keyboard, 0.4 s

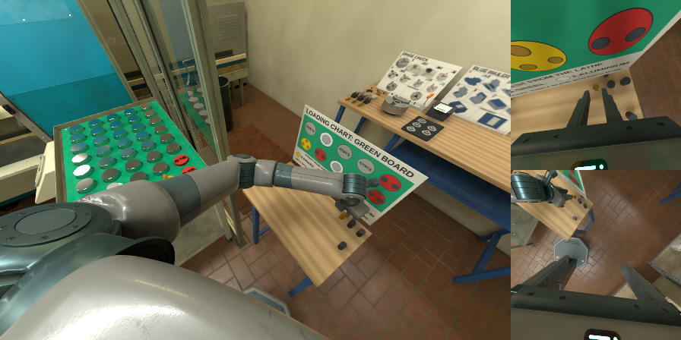R 441 279 23, 0 100 0, 91 0 -42, 128. L 367 670 342, 33 92 19, 49 0 -87, 29. Base. Head 25 50. Camera 763, 0 77 64, 100 0 0

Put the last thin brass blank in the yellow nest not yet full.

L> d12 f33 w5
